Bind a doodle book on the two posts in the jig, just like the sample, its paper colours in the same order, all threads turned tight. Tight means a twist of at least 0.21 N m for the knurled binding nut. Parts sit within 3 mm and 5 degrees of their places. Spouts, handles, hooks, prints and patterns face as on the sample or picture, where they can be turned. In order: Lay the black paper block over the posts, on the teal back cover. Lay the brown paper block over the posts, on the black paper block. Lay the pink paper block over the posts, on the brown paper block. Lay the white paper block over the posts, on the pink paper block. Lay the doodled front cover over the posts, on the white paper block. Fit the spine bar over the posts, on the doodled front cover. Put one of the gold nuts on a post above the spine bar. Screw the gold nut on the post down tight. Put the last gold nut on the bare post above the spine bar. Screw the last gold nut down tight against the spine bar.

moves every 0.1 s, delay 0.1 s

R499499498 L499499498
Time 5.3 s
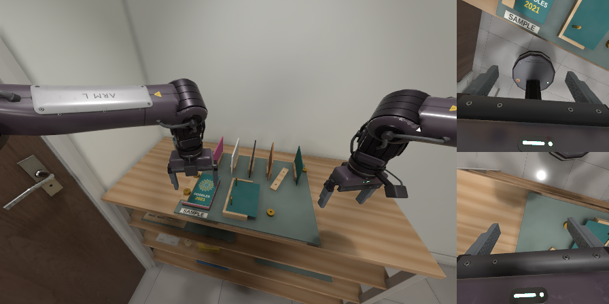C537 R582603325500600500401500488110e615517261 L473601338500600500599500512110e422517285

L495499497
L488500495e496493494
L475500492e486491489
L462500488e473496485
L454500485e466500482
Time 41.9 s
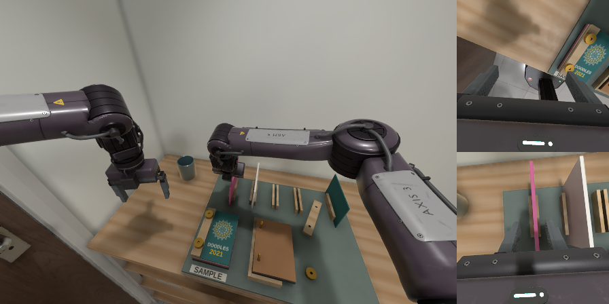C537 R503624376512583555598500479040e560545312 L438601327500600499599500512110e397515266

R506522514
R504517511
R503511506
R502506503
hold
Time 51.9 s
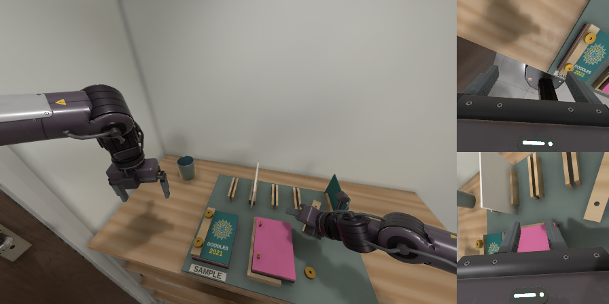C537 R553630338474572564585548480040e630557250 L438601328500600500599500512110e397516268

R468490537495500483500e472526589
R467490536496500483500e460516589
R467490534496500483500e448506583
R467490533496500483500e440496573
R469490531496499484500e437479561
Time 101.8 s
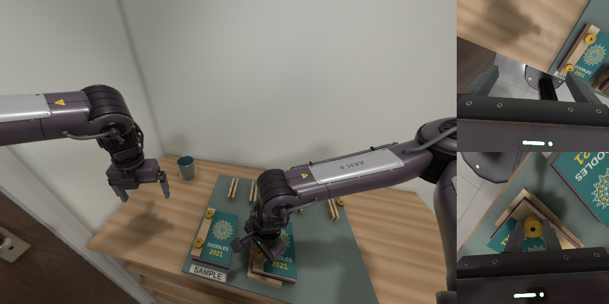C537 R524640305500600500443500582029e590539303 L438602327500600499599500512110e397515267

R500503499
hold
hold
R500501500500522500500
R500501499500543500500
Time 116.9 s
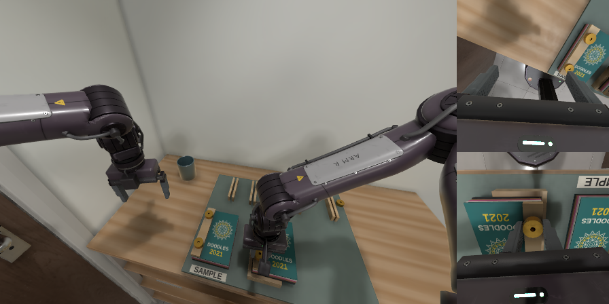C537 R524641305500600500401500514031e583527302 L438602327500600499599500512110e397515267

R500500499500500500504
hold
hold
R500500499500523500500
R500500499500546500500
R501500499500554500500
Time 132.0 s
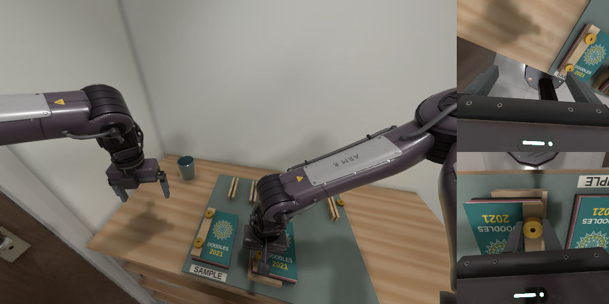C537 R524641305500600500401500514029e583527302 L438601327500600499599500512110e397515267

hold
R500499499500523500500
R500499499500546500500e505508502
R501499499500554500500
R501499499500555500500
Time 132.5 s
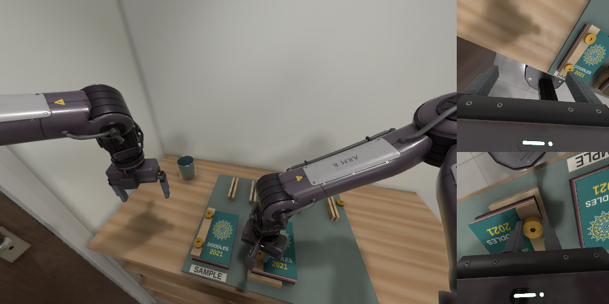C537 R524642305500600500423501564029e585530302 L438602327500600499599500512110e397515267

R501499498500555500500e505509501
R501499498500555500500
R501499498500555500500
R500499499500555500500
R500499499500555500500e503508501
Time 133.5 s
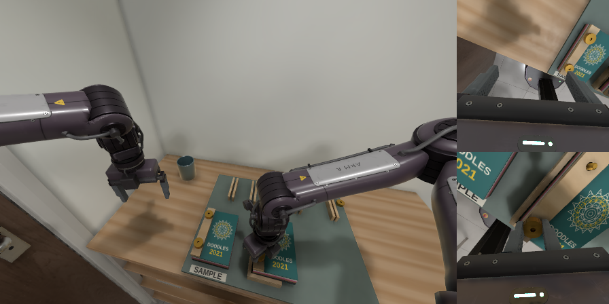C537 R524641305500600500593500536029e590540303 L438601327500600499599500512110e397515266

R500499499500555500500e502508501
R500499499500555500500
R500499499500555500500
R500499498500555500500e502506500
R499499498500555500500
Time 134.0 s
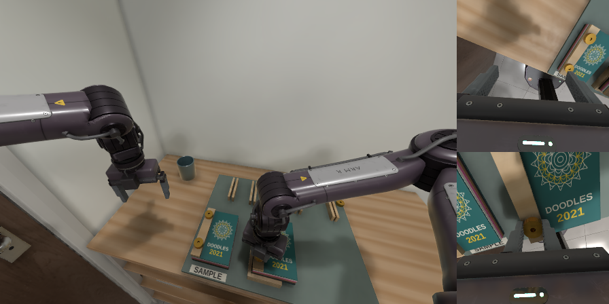C537 R524642305500600500578500438029e592544303 L438601327500600499599500512110e397515267

R499499499500555500500
R500499499500555500500e499499501
R500499499500555500500e498493501
R500499499500555500500
R500499499500556500500e502505500
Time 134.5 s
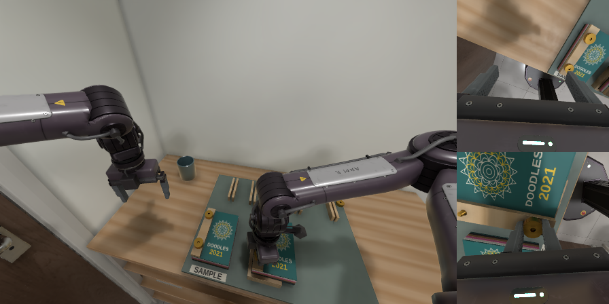C537 R524642305500600500487500401029e592546303 L438602327500600499599500512110e397516267

R500499499500556500500e498499501
R500499499500555500500e497495501
R500499499500555500500
R500499499500551500500e502504500
R500499499500533501500
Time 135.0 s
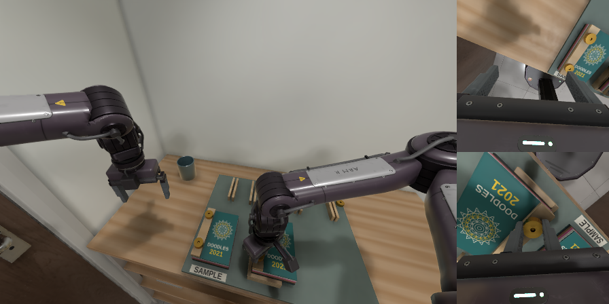C537 R524642304501600500409501459029e591546303 L438602327500600499599500512110e397516267

hold
R500499499500503500500
hold
R500499499500501500510
R500499499500501500508
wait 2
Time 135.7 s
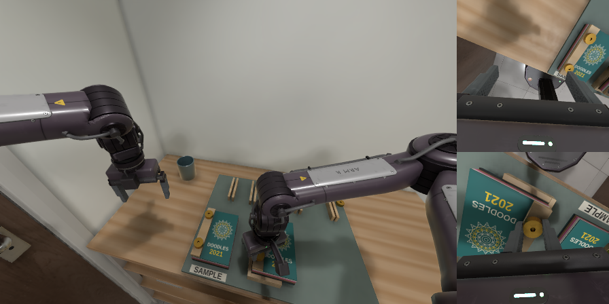C537 R524642305500600500405500468029e592546303 L438602327500600499599500512110e397515267

hold
hold
R501500498500497500500
R501500498500479500500
R501500499501459500500e498494500
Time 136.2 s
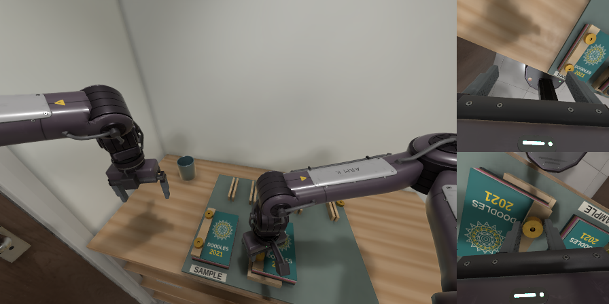C537 R524642305500600500410500457037e592546303 L438602327500600499599500512110e397515267

R500499499501450500500
R500499499500448500500
R500499499500448500500e497492500
R500499499500448500500
R500499499501448500500
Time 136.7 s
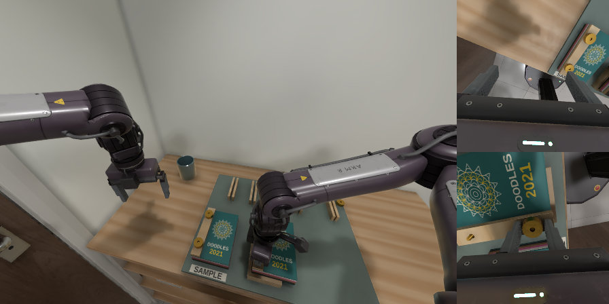C537 R524641305500600500485500401037e591541303 L438601327500600499599500512110e397515267

R500500499501452500500e496493501
R500500499500470500500
hold
R501499499500499500500
R501499499500500500495
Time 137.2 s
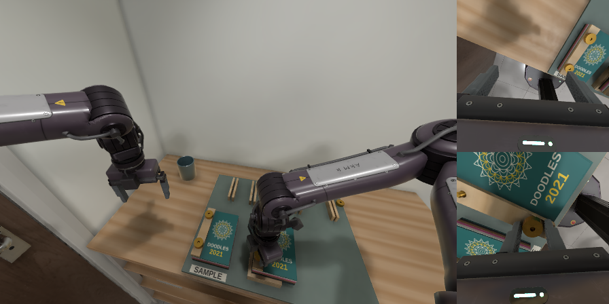C537 R524642305500600500531500405037e590540303 L438602327500600499599500512110e397516267

hold
R500500498500500500495
hold
R500499499501500500495
hold
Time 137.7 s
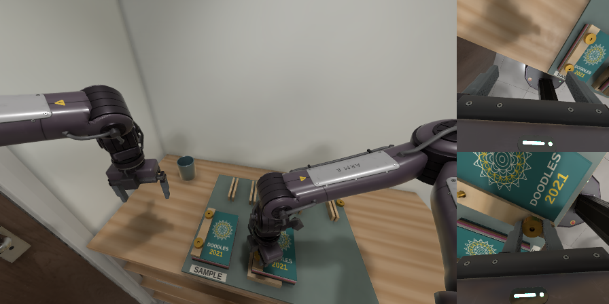C537 R524642305500600500531500405032e590540303 L438602327500600499599500512110e397516267

R500499499500500500495
R501500499500500500495
hold
R501500499500500500495
hold
hold
R500500499500501500504
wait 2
R500500499500515500500
R501500499500527500500
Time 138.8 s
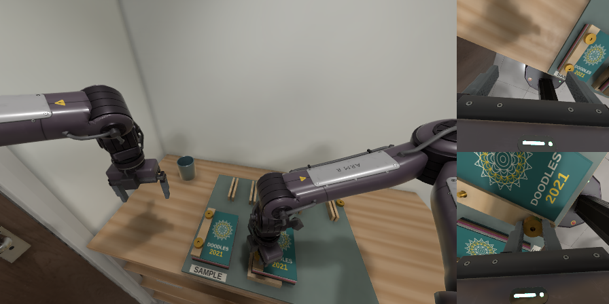C537 R524642305500600501529501404030e590540303 L438602327500600499599500512110e397516267

R501500499500521500504
R501500498500508500504
R500500498500502500500
hold
hold
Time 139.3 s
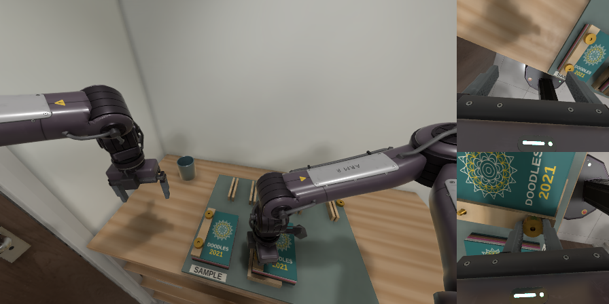C537 R524642305500600500505500400031e590542303 L438602327500600499599500512110e397515267

hold
R501500498500501500521
hold
R500499499
hold
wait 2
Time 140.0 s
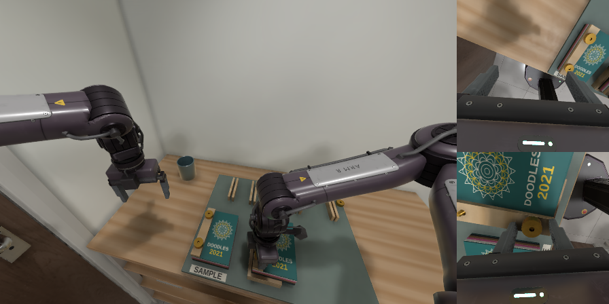C537 R524642304500600500505500400052e590542303 L438602327500600499599500512110e397516267

R500489499500497500500
R502479500500494500500
R510477504500491500500
R519480510500489500500e518488485
R531488517500489500500e525493480
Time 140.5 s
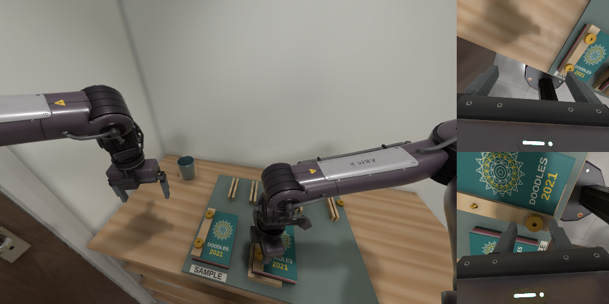C537 R528633307500600500517500401052e596537299 L438602327500600499599500512110e397516267

R540496523500489500500e528501478
R544500525500489500500e529505477
R545501525500489500500e525505478
R544501525501489500500e520505480
R543501524501489499500
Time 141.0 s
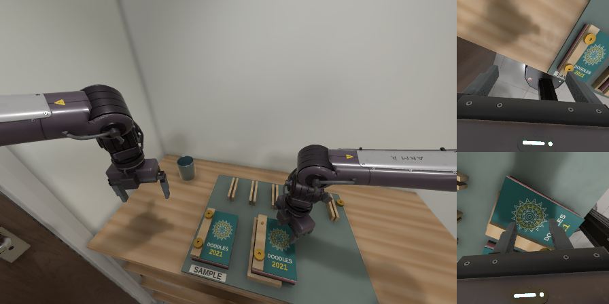C537 R551633321499600500537500407052e611538286 L438602327500600499599500512110e397515267

R543500525501489499500
R544500525500489499500
R544500525500489500500
R544501525500488500500
R543500525501488499500e500498499
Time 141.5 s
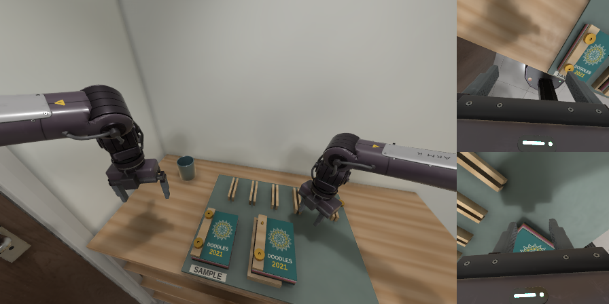C537 R575633336499600500556500417052e617542279 L438602327500600499599500512110e397516267

R543500524501489499500e497497503
R542500525501489499500e496497505
R542502524500489500500e494500509
R542505524500489500500e492507514
R541509524501489499500e490510517
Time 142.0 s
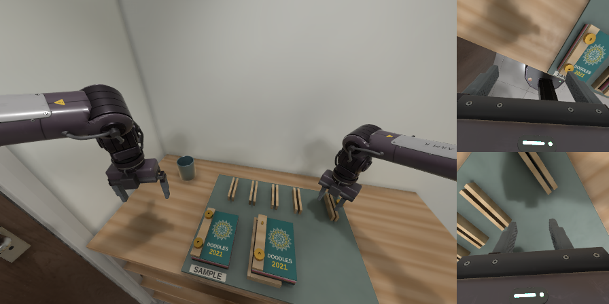C537 R598635350499600499572500430052e615542282 L438601327500600500599500512110e397515267

R540513523501489499500e488512519
R539517523501488499500e483514524
R539519522500488500500e478518528
R537519521500489500500e473524532
R530516517501492499500e472526528
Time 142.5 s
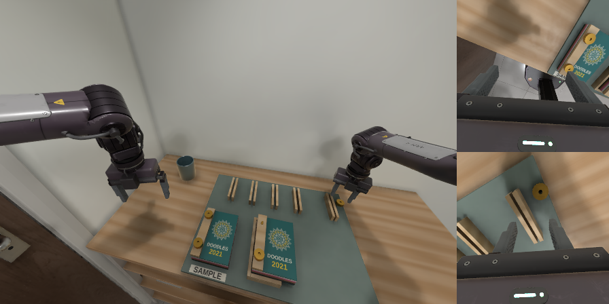C537 R620644363499600499585500447052e605550294 L438601327500600500599500512110e396515266

R521511512501490499500e472524524
R510505505501474500500e480516516
R501499500501456500500e490506506
R499497497501447499500e496503502
R499498497501445499500
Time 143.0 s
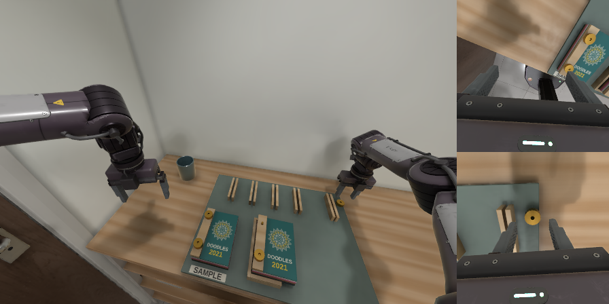C537 R626648367500600500600500504052e599556299 L438601327500600499599500512110e396515266

R499499497500445500500e494502505
R498499498500449500500e493504504
R498499498500468500500
R498499497500489500500
hold
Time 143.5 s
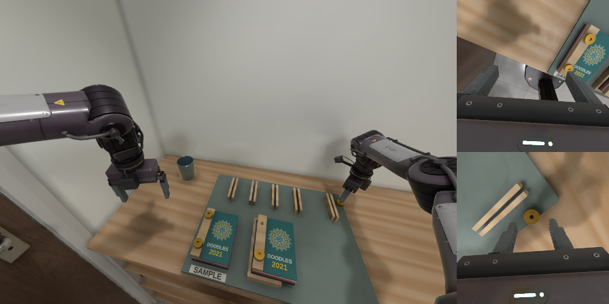C537 R626648367500600500573501568052e599556299 L438602327500600499599500512110e396515266

R499498497
hold
R498500498
R498508497
R498516497
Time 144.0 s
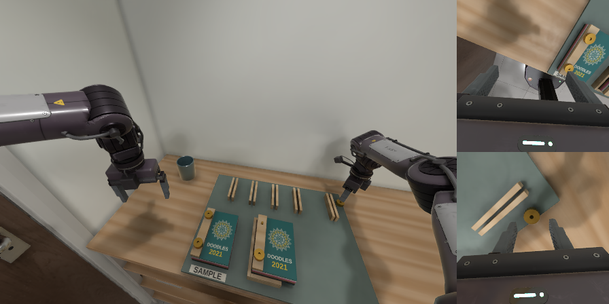C537 R626650367499600500574501568052e598557299 L438601327500600499599500512110e396515266

R499521497501500499500e491522505
R499522497e490523506
R499517496e490517504
R498510498e490511505
Re493506503
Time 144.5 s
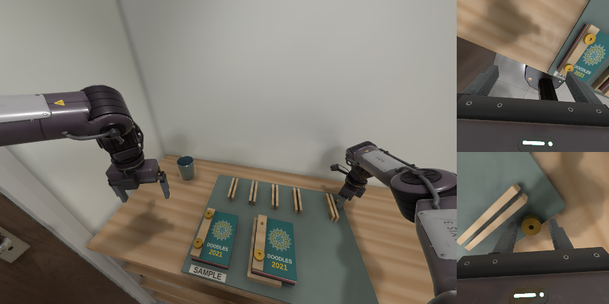C537 R626660367500600500573500568052e595565301 L438602327500600499599500512110e396515266

R498499497500500500500
hold
R498499497500500500495
hold
R499498497500500500495
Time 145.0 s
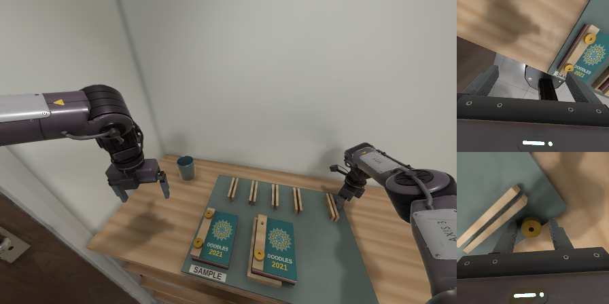C537 R626660367500600500574500568052e595566301 L438601327500600499599500512110e396515266

hold
R498498497500500500495
hold
R498499496500500500495
hold
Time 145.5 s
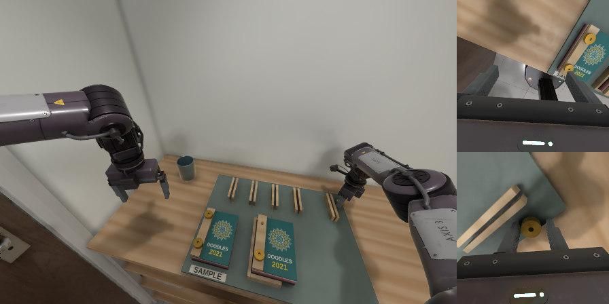C537 R626660367500600500573500568037e594566301 L438601327500600499599500512110e396515266

R498498497501500500495
R498498497
R499498497500500499495
hold
R498498497500500500495
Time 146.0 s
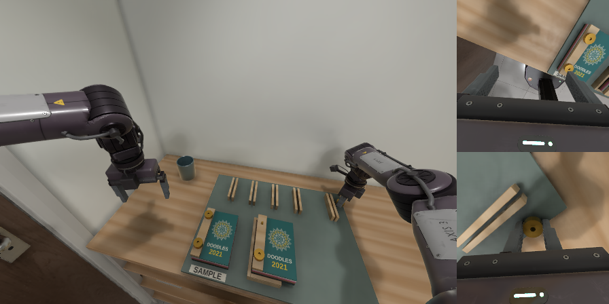C537 R626660367500600500573500568030e595566301 L438601327500600499599500512110e396515266

hold
R498498497500500500495
hold
hold
hold
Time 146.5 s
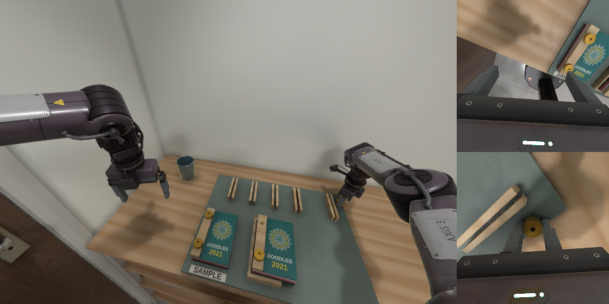C537 R626660367500600500573500568030e594566301 L438601327500600499599500512110e396515266

R498499496500500500504
R498497496500499500500
R497490496500496500500
R495481496501492500500
R485473492500488500500
R473469488500485500500
R462470484500483500500
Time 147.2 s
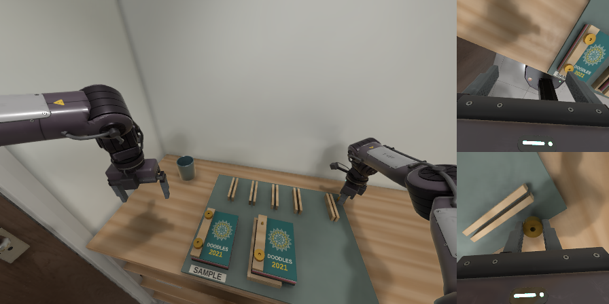C537 R622652365500600500563500578030e604555294 L438601327500600499599500512110e396515266

R456472482500482500500
R453475483499482500500
R453478483499482500500
R452483482499482500500
R451487482500482501500e500490498
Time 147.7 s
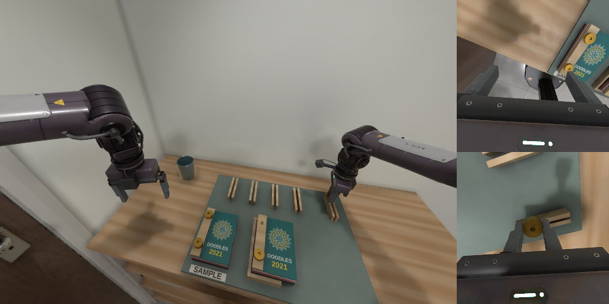C537 R599639357501600500533499594030e612547286 L438601327500600499599500512110e396515267

R451491481500483501500
R450493481500483500500
R449495481500482500500
R449495482500482500500
R449495481499483500500
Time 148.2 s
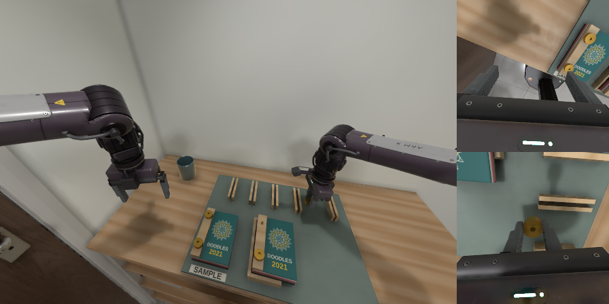C537 R572635347500600501500499600030e610544288 L438601327500600499599500512110e397515267

R450495481499483500500
R450495481500482500500e480492517
R450495482500483501500
R453495482500484501500e474490518
R458496484500485500500e474486516
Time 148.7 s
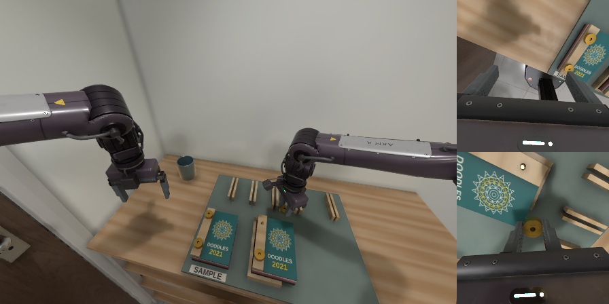C537 R545633337500600500468500595030e600539296 L438601327500600499599500512110e397515266

R470497488500489500500e478489512
R482497492500494501500
R492498495500497501500
hold
R501500499
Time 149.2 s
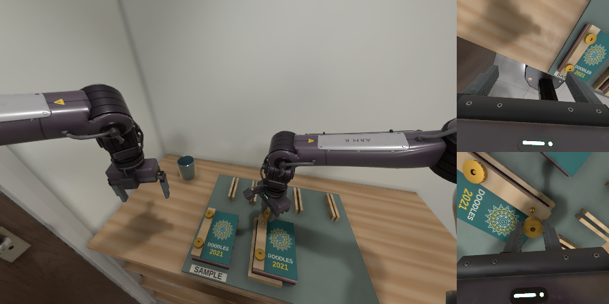C537 R533631333500600500454500589030e594536299 L438601327500600499599500512110e397515266

hold
R500500499
R498504498
R496508497
R495511497500500499500
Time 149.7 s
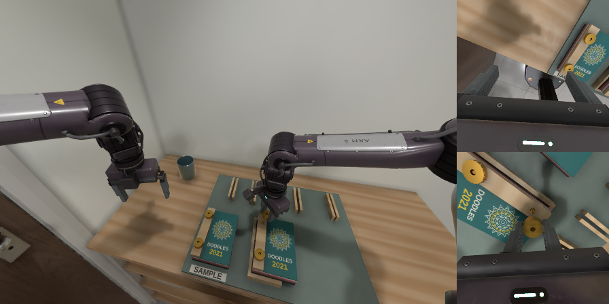C537 R533633332500600500454500589030e594537300 L438601327500600499599500512110e397515266

R494512497
R496510497
R499507498
R500504499
R500503499
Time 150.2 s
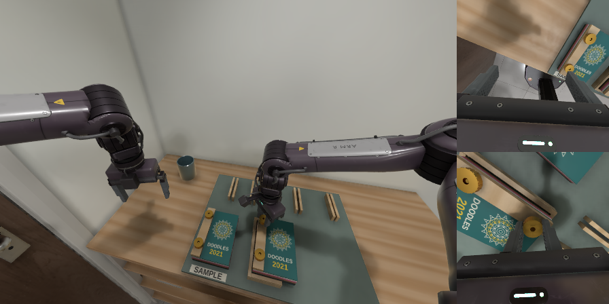C537 R531638332501600500454500589030e591539302 L438601327500600499599500512110e397515266

R500502498
hold
R500500498
R501500498
R501502499
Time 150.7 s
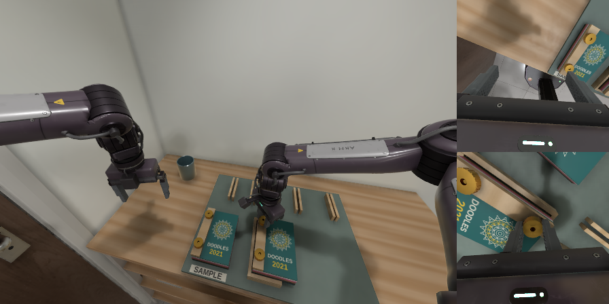C537 R531640331501600500454500589030e591540302 L438601327500600499599500512110e397515266

R500504499
hold
hold
R500501498500523500500
R500501498500545500500
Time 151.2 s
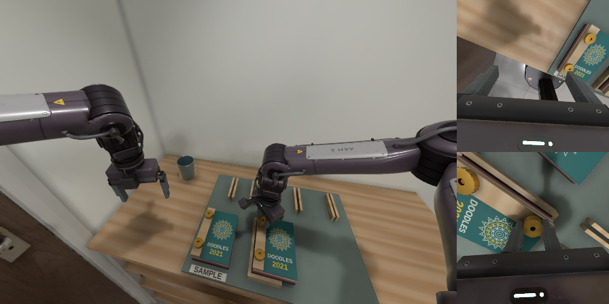C537 R531640332501600500458500591029e591541302 L438601327500600499599500512110e397515267

R500501498499553501500
R500501499500554501500e501509501
R500501499500555500500
R500501499500555500500e497503502
R500501499500555500500e499500501
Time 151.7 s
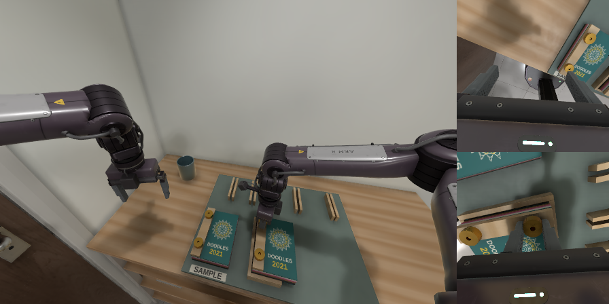C537 R531640332500600500553500585029e593545303 L438601327500600499599500512110e397515267

R500501499500554500500
R500501500500555500500e499500501
R500501500500555500500e498496501
R500501500500555500500
R500501500500554500500e500503501
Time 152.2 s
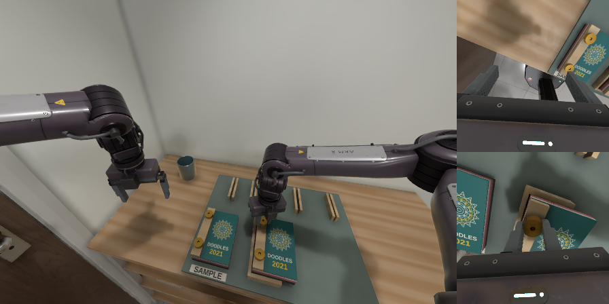C537 R531641332500600500600500499029e593545303 L438601327500600499599500512110e397515267

R500501500500554501500e498500501
R501501500500555500500
R501501500500555500500e499501501
R501501500500555500500e498498501
R501501500500554500500
